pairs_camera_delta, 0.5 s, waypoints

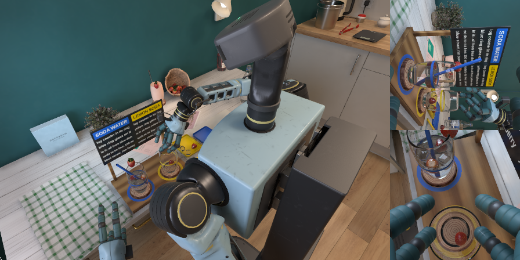R -124 59 926, -51 79 33, -44 -58 69, 37, tips 18 -27 131, 19 27 131, -19 28 131, -19 -27 131. L -246 274 703, -28 -56 77, -1 -81 -59, 112, tips 19 66 131, 19 -66 131, -19 -66 131, -19 66 131. Base. Camera 823, -4 -76 -65

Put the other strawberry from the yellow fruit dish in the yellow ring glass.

R: position x=+39 y=-41 z=+32 rotation rx=+0.2 ry=-3.0 rz=-3.0 grip=-5 thumb thumb_x=+0 thumb_y=+2 thumb_z=+0 index index_x=+0 index_y=-1 index_z=+0 middle middle_x=+0 middle_y=-2 middle_z=+0 ring ring_x=+0 ring_y=+2 ring_z=+0 | L: position x=+0 y=+0 z=+0 rotation rx=+0.0 ry=+0.0 rz=+0.1 | base forward=+0 left=+0 turn_left=+0.0
